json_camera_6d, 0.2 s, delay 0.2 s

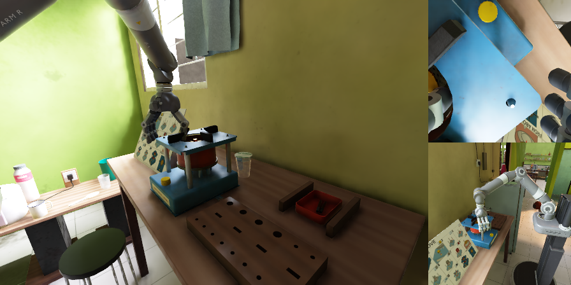R -188 -23 767, -2 95 30, -99 -6 13, 104, tips 0 -65 176, 30 62 178, 0 62 178, -30 62 178. Base. Camera 400, -7 -96 -28
{"arm": {"position": [-0.188, -0.023, 0.767], "rotation": [-0.144, 0.293, -0.945, -0.989, -0.060, 0.132], "gripper": 0.104, "thumb": [0.000, -0.065, 0.176], "index": [0.030, 0.062, 0.178], "middle": [0.000, 0.062, 0.178], "ring": [-0.030, 0.062, 0.178]}, "base": [0.000, 0.000, 0.000]}

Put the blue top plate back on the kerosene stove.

{"arm": {"position": [-0.194, -0.038, 0.763], "rotation": [-0.144, 0.293, -0.945, -0.989, -0.060, 0.132], "gripper": 0.115, "thumb": [0.000, -0.071, 0.176], "index": [0.030, 0.069, 0.178], "middle": [0.000, 0.068, 0.178], "ring": [-0.030, 0.068, 0.178]}, "base": [0.000, 0.000, 0.000]}
